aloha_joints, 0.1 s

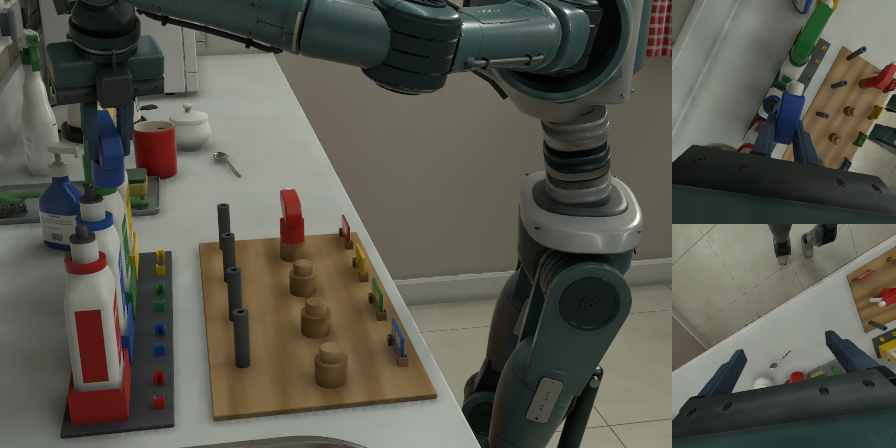R joints 121 50 -95 115 -64 98 -114, 371 -190 317, 0 0 -100, 0 100 0, 110. L joints 101 61 -87 62 -75 92 -53, 544 448 270, 18 -28 -94, -83 -55 0, 23. Torso joints 492. Base. Camera 166 1354 569, 13 -91 -38, -99 -14 0
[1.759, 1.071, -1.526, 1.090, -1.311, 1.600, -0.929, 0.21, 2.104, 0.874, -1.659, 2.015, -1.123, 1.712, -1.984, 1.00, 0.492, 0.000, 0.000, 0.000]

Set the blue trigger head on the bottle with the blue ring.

[1.748, 1.026, -1.526, 0.999, -1.314, 1.601, -0.977, 0.00, 2.103, 0.874, -1.659, 2.014, -1.123, 1.712, -1.984, 1.00, 0.492, 0.000, 0.000, 0.000]
